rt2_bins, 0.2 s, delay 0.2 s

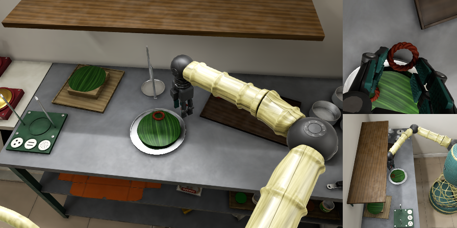R 836 -118 76, 0 0 -100, -82 -58 0, 50. Base. Camera 106 -189 958, 61 10 -78, 12 -99 -4

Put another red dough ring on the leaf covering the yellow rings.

0 112 163 128 128 128 128 142 128 128 128
